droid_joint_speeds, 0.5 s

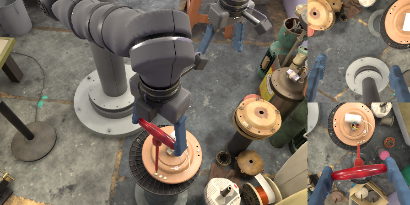R joints 48 -1 0 64 57 -145 -42, 655 -229 840, 1 0 -100, 98 18 1, 103. L joints 53 16 -58 81 95 -126 82, 562 73 807, 0 0 -100, -23 -97 0, 124. Camera 833 -390 1316, -42 35 -83, 64 77 0

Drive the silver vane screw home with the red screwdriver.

[0.03, 0.23, -0.37, -0.02, 0.41, 0.07, -1.78, 0.25, 0.00, 0.00, 0.00, 0.00, 0.00, 0.00, 0.00, 0.00]
